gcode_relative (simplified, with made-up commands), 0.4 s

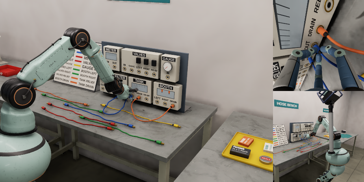R 672 -121 62, 82 11 -56, -57 18 -80, 12, tips 0 -12 146, 14 6 147, -12 8 146. Base. Camera -787 -1092 748, 79 50 -35, 53 -85 1

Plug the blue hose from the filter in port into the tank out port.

G91 G1 X-0.5 Y-0.1 Z-0.1 A0.0 B0.0 C0.0 S0.0
M100 (thumb) 0.0 5.3 -2.6
M100 (index) -7.4 -4.4 -4.9
M100 (middle) 6.6 -3.5 -4.9
